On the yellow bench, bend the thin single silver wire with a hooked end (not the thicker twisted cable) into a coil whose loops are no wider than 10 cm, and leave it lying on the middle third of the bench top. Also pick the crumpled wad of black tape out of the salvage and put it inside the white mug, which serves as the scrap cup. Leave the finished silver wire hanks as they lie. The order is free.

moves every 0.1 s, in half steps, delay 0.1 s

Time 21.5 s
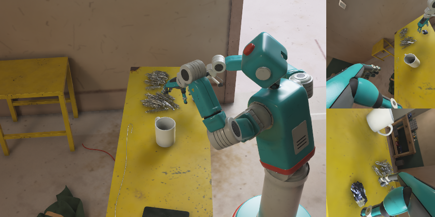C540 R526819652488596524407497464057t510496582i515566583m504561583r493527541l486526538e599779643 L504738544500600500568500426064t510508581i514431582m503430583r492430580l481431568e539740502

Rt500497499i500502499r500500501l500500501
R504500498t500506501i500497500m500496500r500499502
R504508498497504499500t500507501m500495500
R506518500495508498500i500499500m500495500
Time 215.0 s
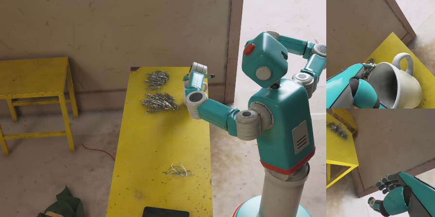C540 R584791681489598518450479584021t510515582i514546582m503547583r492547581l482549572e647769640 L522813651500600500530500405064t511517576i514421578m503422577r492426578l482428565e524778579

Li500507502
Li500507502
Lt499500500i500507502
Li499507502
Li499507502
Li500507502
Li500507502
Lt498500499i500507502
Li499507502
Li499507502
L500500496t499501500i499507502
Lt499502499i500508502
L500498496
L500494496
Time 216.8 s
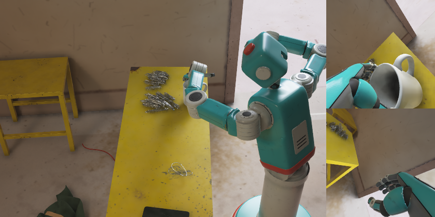C540 R584791681489598518450479584021t510515582i514546582m503547583r492547581l482549572e647769640 L522811651500600500530500405064t510514577i514428580m503425580r492429580l482431567e523777579

L503488497t500492503i499507503m500504501r500502501l500501501
L503492497t499491503i500508503m500504502r500503501
Lt498490503i500511504m500505502l500502501
L500496496t498487503i500513504m500506502r500504501l500502501
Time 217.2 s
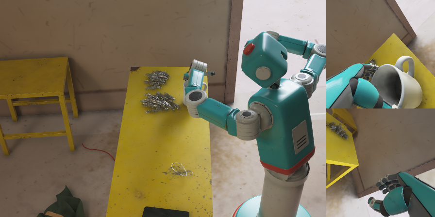C540 R584791681489598518450479584021t510515582i514546582m503547583r492547581l482549572e647769640 L522810651500600500530500405064t511512579i514428581m503427581r492430580l482432568e523776579

L500496496t498485503i499514504m500507502r500504501l500502501
Lt499483503i499515504m500508502r500505501l500502501
Lt499487502i499512503m500506501r501503501l500501501
Lt500496501i500504501m500502500r500501500l500499500
Lt500501499i500499499m500498498r500498499l500498499
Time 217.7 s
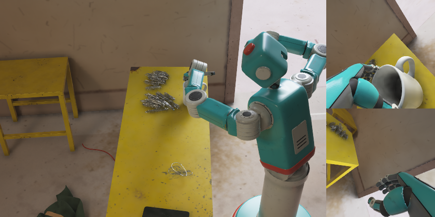C540 R584791681489598518450479584021t510515582i514546582m503547583r492547581l482549572e647769640 L522809651500600500530500405064t511512579i514428581m502428582r491431580l482435569e523776579

L500500496t499504498i500497498m500496498r500496498l500496497
L501502497t499504498i500494497m500495497r500495498
L501504497t499503498m500497498r500496498
L501506497t500501499i500495497r500497498l499494496
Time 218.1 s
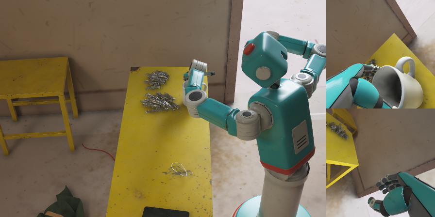C540 R584791681489598518450479584021t510515582i514546582m503547583r492547581l482549572e647769640 L522810651500600500530500405064t511515578i514427581m502425580r491427579l482433568e523776579

Li500497498m500499500r500497498l500495497
Lt500499500i500498498
Li500498498
Li500498498l500497498
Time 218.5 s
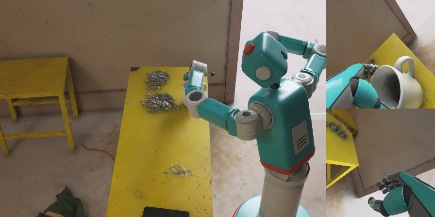C540 R584791681489598518450479584021t510515582i514546582m503547583r492547581l482549572e647769640 L522810651500600500530500405064t511516577i514424579m502422579r491423576l482428565e524777580

Lt501500500i500498498
Lt499492505i500510504m500512504r500511504l500507504
Lt499489505i500510503l500508505
Lt499494503i500506502m500503501r500508503l500506504
Lt500492502i500507502m500497498
Lt500490503
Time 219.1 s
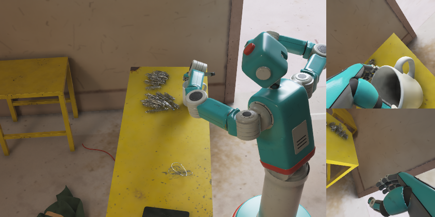C540 R584791681489598518450479584021t510515582i514546582m503547583r492547581l482549572e647769640 L522810651500600500530500405064t510515578i514429581m502429582r491432580l482433568e524777580

Lm500499499
Li499507502r501502501
hold
Lt500489503i499509503m500501501r501503501
Lt500488503i499510503m500502500
Lt500486503i499511503
hold
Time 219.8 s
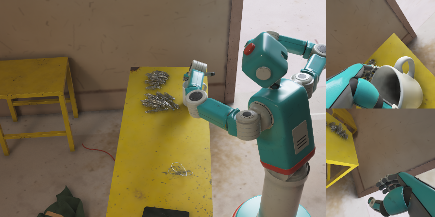C540 R584791681489598518450479584021t510515582i514546582m503547583r492547581l482549572e647769640 L522810651500600500530500405064t511513579i514428581m502427580r492431580l482433569e524777580

Lt499484503i499513503m501502500r500504501
Lt499483503i499514503m501503501
hold
Lt498481503i499515503m500504501r501505501
Lt498479503m500505501
Lt498478504i499516504r501506501
Lt498476503m501506501
Lt498475503i499518504
L500500496t499473503i499519504
L500498496t499472503i499520504
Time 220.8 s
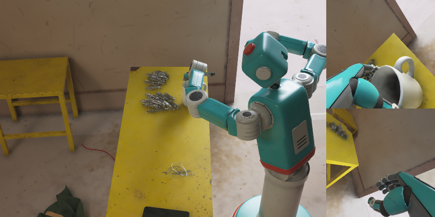C540 R584791681489598518450479584021t510515582i514546582m503547583r492547581l482549572e647769640 L522810651500600500530500405064t511512579i514429581m503428580r492431580l482433569e524777580

L500494496t499470503i499521504m500507501r501506501
L501490497
L501488497t498468502i499522504r501507501
L500484496
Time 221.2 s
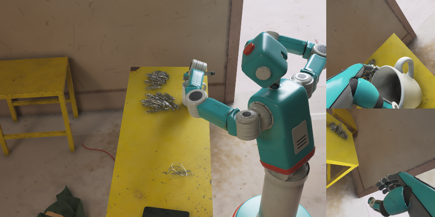C540 R584791681489598518450479584021t510515582i514546582m503547583r492547581l482549572e647769640 L521809651500600500530500405064t511512580i514429582m502429581r492431580l482433569e523776580

L502484495
L502488495
L501492497
Lt498470502m501508501
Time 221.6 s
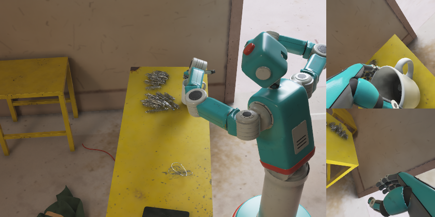C540 R584791681489598518450479584021t510515582i514546582m503547583r492547581l482549572e647769640 L522807651500600500530500405064t511511580i514429582m502428581r491431580l482433569e523775579

L500496496
hold
hold
L501496487500494500500
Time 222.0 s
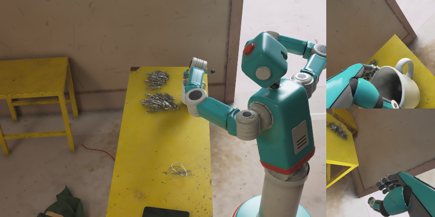C540 R584791681489598518450479584021t510515582i514546582m503547583r492547581l482549572e647769640 L521807651500600500530500405064t511511580i514430582m502429581r492431580l482433569e523775579

L499496477500488500500
L497496467500482500500
L495502458500478500500t500511498i500493498m500501501r500499499l500501500e478498474
L496502450500472500500t501519499
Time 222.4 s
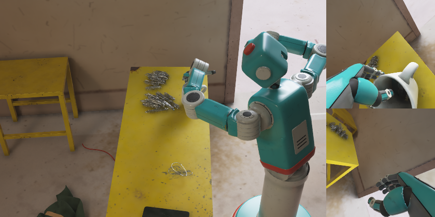C540 R584791681489598518450479584021t510515582i514546582m503547583r492547581l482549572e647769640 L521807645500600500541500409036t509487583i513447585m503436582r492437581l482434569e519775575

L498500453500474500500i501484496
L497498473500484500500i500489495l500501501
Li500495498
Li500500499
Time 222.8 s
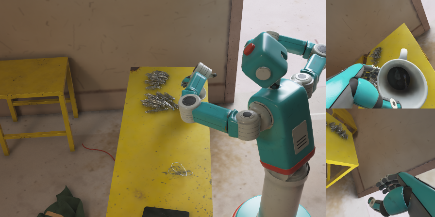C540 R584791681489598518450479584021t510515582i514546582m503547583r492547581l482549572e647769640 L520807639500600500552500415061t510504582i514432582m503434582r492434580l482434569e517775571

Li500503501l500499500
hold
hold
hold
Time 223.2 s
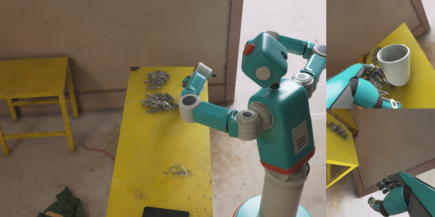C540 R584791681489598518450479584021t510515582i514546582m503547583r492547581l482549572e647769640 L520807639500600500552500415061t510504582i514434582m503434582r492434580l482435569e517775571

hold
hold
hold
hold
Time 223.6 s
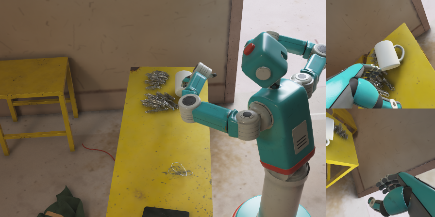C540 R584791681489598518450479584021t510515582i514546582m503547583r492547581l482549572e647769640 L520807639500600500552500415061t510504582i514434583m503434582r492434580l482435569e517775571

hold
hold
hold
hold
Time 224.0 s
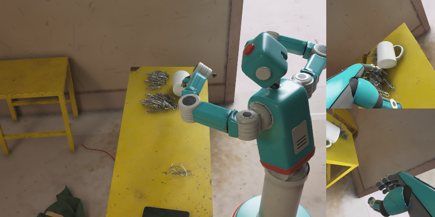C540 R584791681489598518450479584021t510515582i514546582m503547583r492547581l482549572e647769640 L520807639500600500552500415061t510504582i514434583m503434582r492434580l482435569e517775571

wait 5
Rt500499501i500501501
Rt500495502i501506502m500503501r500497499
Rt500487501i501514501m500510501r501488492l501492498
Rt500481500i502518500m501518501r501479478l504480488
Rt500482498i501516498m501519499r502482470l504478476
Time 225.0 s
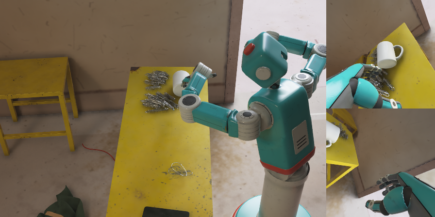C540 R584791681489598518450479584037t510508583i514556584m503553584r492539576l483544571e647769640 L520807639500600500552500415061t510504582i514434583m503434582r492434580l482435569e517775571

Ri501510498r501492473l502485472
Rm501507499r500499486l500496479
Rr500502494
Rr500500497l500501496
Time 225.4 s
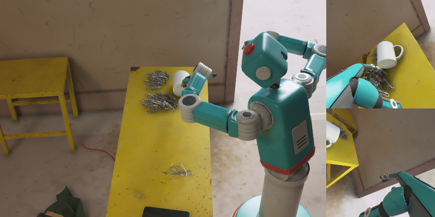C540 R584791681489598518450479584063t509493581i516569582m504569583r493526546l486525542e647769640 L520807639500600500552500415061t510504582i514434583m503434582r492434580l482435569e517775571

R496500495500498500500t500513501i500488501m500489500 L500494489
R484504494501494502500t500514501i500486501m500488500 L496486476503504501500
R472510490503490501500t500513500i500488500m500489500 L493476457505508502500
R460514487503486503500t500509499i500491499m500489499 L491466443506510504500
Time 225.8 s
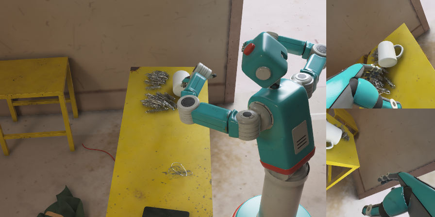C540 R582792680488598518448478582045t510504583i516557583m504560583r493526544l486526539e646769640 L520805636499600501551501414061t510504582i514434583m503434582r492434580l482435569e515775569

R445520482503482503500t500511500i500490500m500488500 L487460429506512504500
R432526479504478505500t500507500i500495500m500489500 L484456416508516503500
R421530477504474505500t500505500i500495500m500495500 L477458405508518503500
R416532477505472507500t501502499 L472468399505518502500
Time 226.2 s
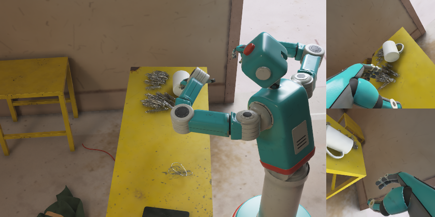C540 R569797677483597519437475574024t510514582i516548583m504547583r493526544l486526539e640771643 L517797621497600507542508409061t510504582i514434583m503434582r492434580l482435569e509773554

R414532476507470506500t501510498i500493499m500496499r500501499l501500499 L467478397504516500500
R411532475507470506500t500502500i500498500m500498500l501500500 L463486396504514500500
R411534475505470507500t501511498i499494499m500493498l500500499 L460492395503514501500
R414534476505470507500t500496501i500502500m500501500r500500501l500500501 L460494395503514501500
